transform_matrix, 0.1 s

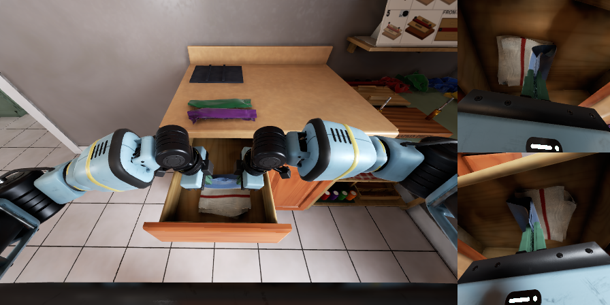R 473 -38 818, 19 23 -95, -98 0 -20, 3. L 471 67 823, 19 -24 -95, 98 -6 21, 3. Base. Head 0 49. Camera 209 0 1256, 66 0 -75, 0 -100 0
right matrix: 0.046 -0.981 0.190 0.473 -0.972 -0.001 0.233 -0.038 -0.229 -0.196 -0.954 0.818; gripper: 0.003
left matrix: 0.104 0.976 0.192 0.471 0.968 -0.055 -0.243 0.067 -0.227 0.211 -0.951 0.823; gripper: 0.003
base: 0.000 0.000 0.000
head: 0.001 0.848

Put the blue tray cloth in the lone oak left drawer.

right matrix: 0.048 -0.979 0.198 0.469 -0.972 0.000 0.234 -0.039 -0.229 -0.204 -0.952 0.814; gripper: 0.000
left matrix: 0.106 0.974 0.200 0.467 0.968 -0.055 -0.243 0.067 -0.226 0.220 -0.949 0.819; gripper: 0.005
head: 0.003 0.848
